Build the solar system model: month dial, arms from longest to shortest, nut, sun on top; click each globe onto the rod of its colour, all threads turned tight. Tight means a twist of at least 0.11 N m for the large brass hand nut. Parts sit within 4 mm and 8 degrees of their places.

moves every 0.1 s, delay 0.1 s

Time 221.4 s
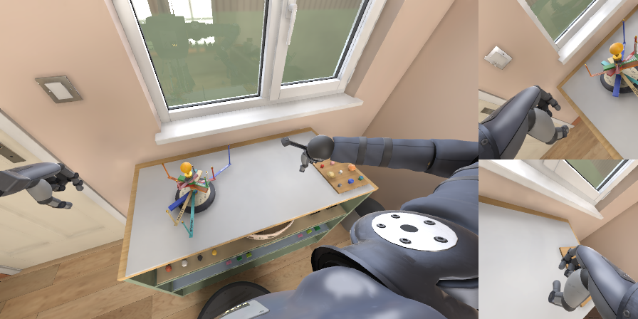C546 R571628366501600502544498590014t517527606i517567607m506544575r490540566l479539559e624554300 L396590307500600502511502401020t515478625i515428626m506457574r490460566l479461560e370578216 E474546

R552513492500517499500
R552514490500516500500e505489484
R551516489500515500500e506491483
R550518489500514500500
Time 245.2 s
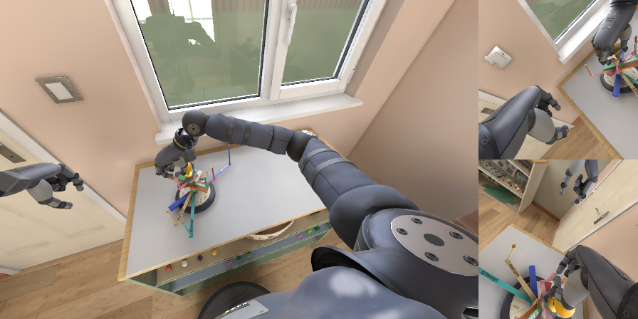C546 R446611338498600500402498483000t518535606i519555608m506544574r490540566l479539559e548579342 L396591307500600502511502401020t515478625i515428626m506457574r490460566l479461560e370578216 E474546

R500501500t499504500
R499506498t500503500i500498500
R498511496t500504500
R498515497t500504500
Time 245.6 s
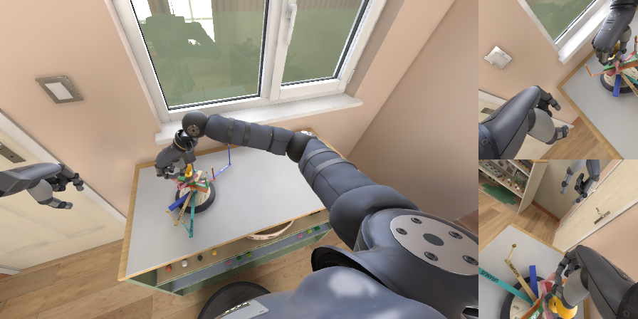C546 R446612338497600500402497483000t517539606i519552607m506544574r490540566l479539559e548580342 L396591307500600502511502401020t515478625i515428626m506457574r490460566l479461560e370578216 E474546

R500518499
R501518499
R500516500
R500509500t501502502
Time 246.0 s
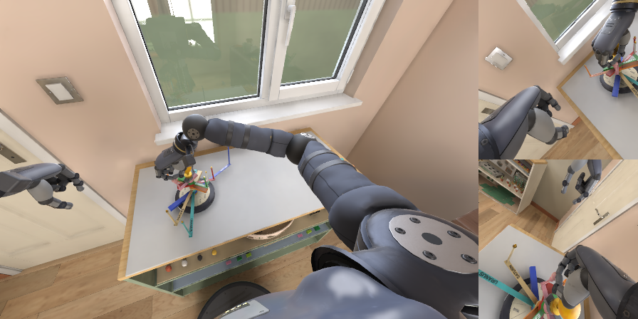C546 R445613338496600500402496483000t517540605i519552606m506544575r490540566l479539559e547581342 L396591308500600502511502401020t515478625i515428626m506457574r490460566l479461560e370578216 E474546

R501501501t501494502i499508502
R502496502t501491502i498512502
R502492503t501489502i498513501
R502492502t500493501i499505500
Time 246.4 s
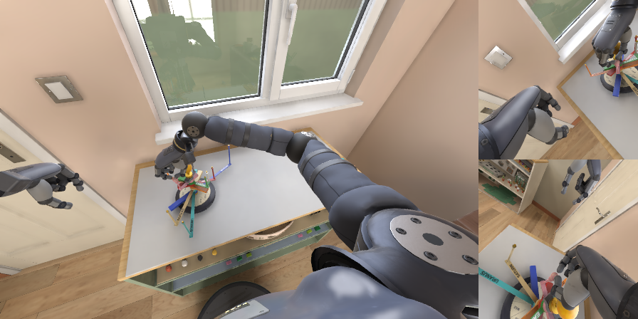C546 R446612338498600499402498483003t518534606i518561608m506544575r490540566l479539559e548580341 L396591307500600502511502401020t515478625i515428626m506457574r490460566l479461560e371578216 E474546

Rt500499500i500499500
Rt500502500i500497500
hold
R502499501
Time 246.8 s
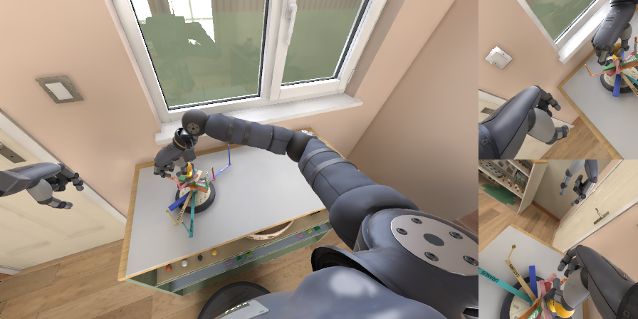C546 R446610338498600500402498483007t518532607i518562608m506544574r490540566l479539559e548580342 L396591307500600502511502401020t515478625i515428626m506457574r490460566l479461560e370578216 E474546

R510497502t500501499
R520494504
R534493507500501500500
R543494509500502500500
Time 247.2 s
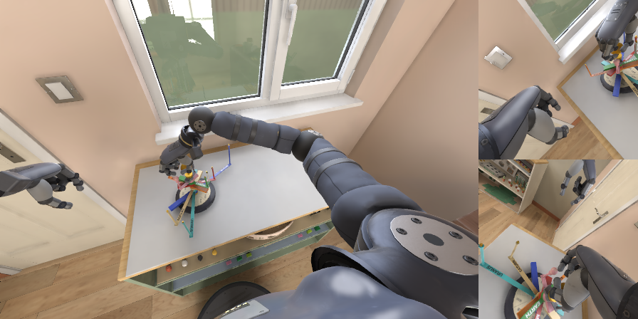C546 R455608340498600500401498483005t518533606i518562608m506544574r490540566l479539559e556579342 L397591307500600502511502401020t515478625i515428626m506457574r490460566l479461560e371578216 E474546

R530496506e525507495
R511499502e502519493
Re489527492
Re486527491
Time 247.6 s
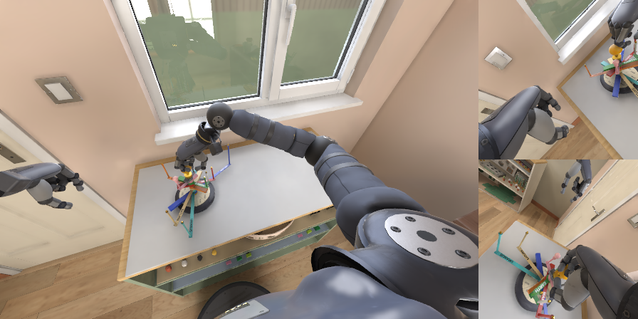C546 R462607342497600500401497484005t518533606i518562608m506544574r490540566l479539559e561586339 L396591307500600502511502401020t515478625i515428626m506457574r490460566l479461560e370578216 E474546

Re485527489
Re484527488
Rt500499500i500501499e483526487
R514499503500502500500t499493500i499506499e499519489
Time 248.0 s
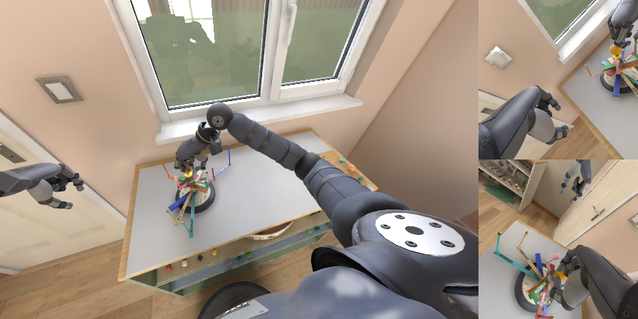C546 R462608342497600500401497484005t518533606i518562608m506544574r490540566l479539559e554598334 L396591307500600502511502401020t515478625i515428626m506457574r490460566l479461560e370578216 E474546

R535497508500505500500e526509492
R551497511500507500500
R556497512500508500500
R555497512500509499500
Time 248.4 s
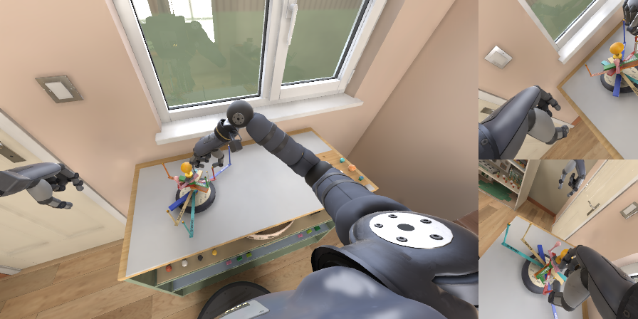C546 R481606346497600500400497494015t517526606i517568607m506544575r490540566l479539559e571599330 L396590307500600502511502401020t515478625i515428626m506457574r490460566l479461560e370578216 E474546

R553497511500509499500
R552498511500509499500
R553499511500509500500
R554499512500509500500
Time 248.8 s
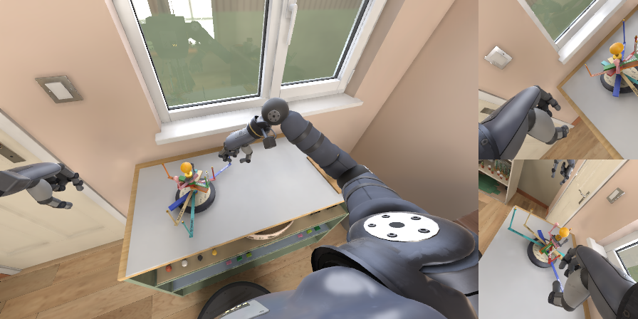C546 R502605351498600501400498506015t517526606i517568607m506544575r490540566l479539559e587597325 L397591307500600502511502401020t515478625i515428626m506457574r490460566l479461560e371578216 E474546

R555499512500508499500
R554499512500508499500e543479471
R553499511499509500500e539477469
R553500511499509500500e535477468
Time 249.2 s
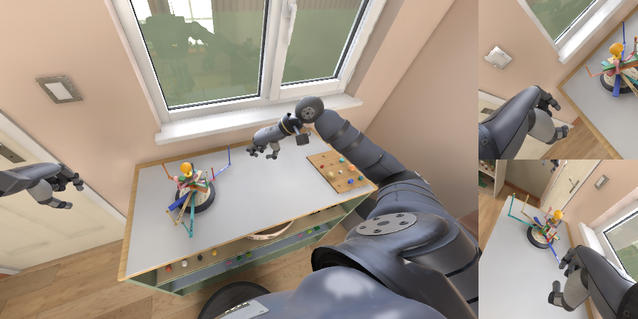C546 R528605357497600501402497521015t517526606i517568607m506544575r490540566l479539559e612586309 L396591307500600502511502401020t515478625i515428626m506457574r490460566l479461560e370578216 E474546

R554501512500509499500e527486469
R554502512500509499500e516503472
R554504512500509499500e505521475
R554508512500509499500
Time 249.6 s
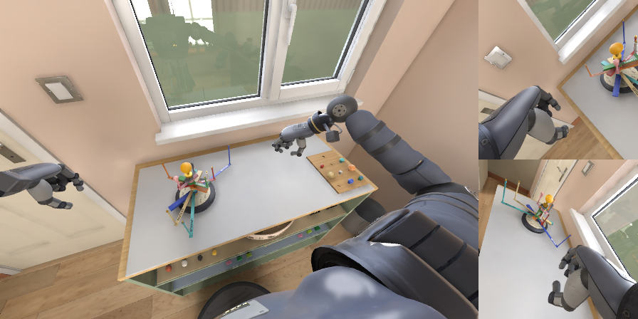C546 R551605362498600501406497534015t517526606i517568607m506544575r490540566l479539559e619587297 L396591307500600502511502401020t515478625i515428626m506457574r490460566l479461560e370578216 E474546

R553511512500509499500
R553513511499509500500
R552515511499509500500
R551519511500509499500
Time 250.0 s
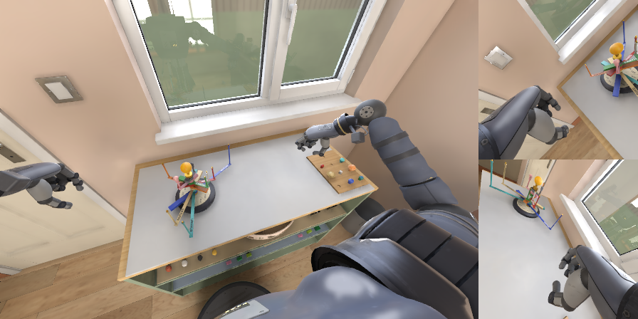C546 R571609367497600501411497545015t517526606i517568607m506544575r490540566l479539559e619593291 L396590307500600502511502401020t515478625i515428626m506457574r490460566l479461560e370578216 E474546

R550522511500509499500
R549525510499509499500
R548527510499509499500
R546529510500509499500
